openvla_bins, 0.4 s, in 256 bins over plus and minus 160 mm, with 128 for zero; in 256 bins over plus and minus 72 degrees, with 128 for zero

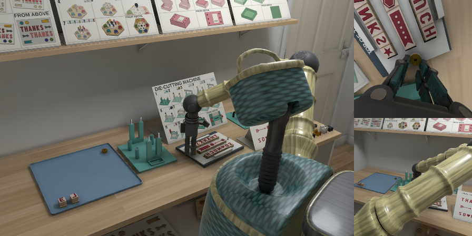R 62 146 1629, -3 89 45, -1 45 -89, 25. Camera 914, 3 -89 -45

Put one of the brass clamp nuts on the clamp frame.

130 132 122 129 88 108 91
